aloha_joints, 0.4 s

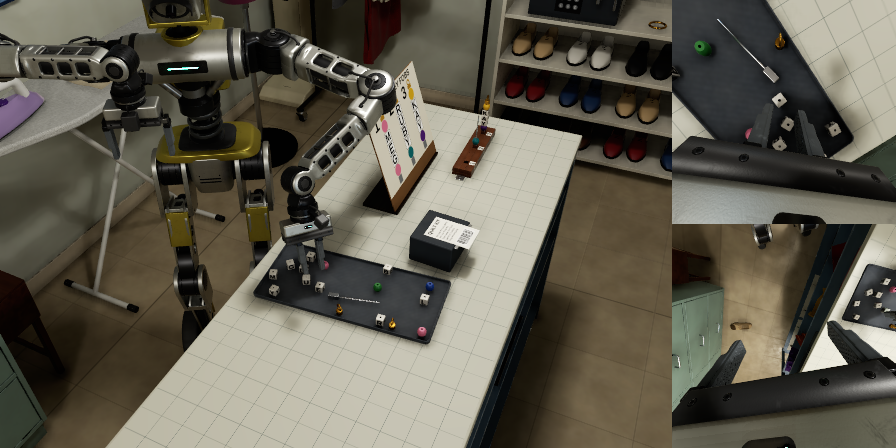R joints 118 29 -95 110 -64 90 -100, 357 -69 332, 0 0 -100, 0 100 0, 110. L joints 81 56 -105 104 -122 63 76, 481 284 69, 33 10 -94, 28 -96 0, 30. Torso joints 471. Base. Camera 1580 311 1113, -77 2 -64, 6 100 -4
[1.406, 0.983, -1.833, 1.823, -2.136, 1.098, 1.323, 0.27, 2.067, 0.508, -1.659, 1.920, -1.112, 1.572, -1.748, 1.00, 0.471, 0.000, 0.000, 0.000]

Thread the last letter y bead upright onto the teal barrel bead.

[1.391, 0.950, -1.843, 1.823, -2.182, 0.982, 1.111, 0.27, 2.067, 0.507, -1.659, 1.920, -1.112, 1.572, -1.748, 1.00, 0.471, 0.000, 0.000, 0.000]
